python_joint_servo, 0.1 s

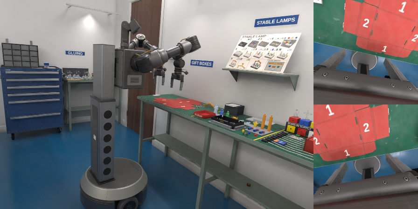R joints 116 17 -113 107 -66 20 0, 496 -117 174, 0 4 -100, 0 -100 -4, 110. L joints 124 16 -125 109 -54 23 3, 495 132 176, 0 -4 -100, 3 -100 4, 110. Torso joints 686. Base. Camera -667 -1408 418, 58 78 -23, 81 -58 7
right.servo_j([2.031, 0.296, -1.971, 1.867, -1.152, 0.351, -0.007])
right.gripper.move(0.110)
left.servo_j([2.160, 0.272, -2.184, 1.910, -0.936, 0.398, 0.055])
left.gripper.move(0.110)
torso.move(0.686)
base.move(0.000, 0.000, 0.000)

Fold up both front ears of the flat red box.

left.servo_j([2.157, 0.267, -2.184, 1.908, -0.932, 0.396, 0.028])
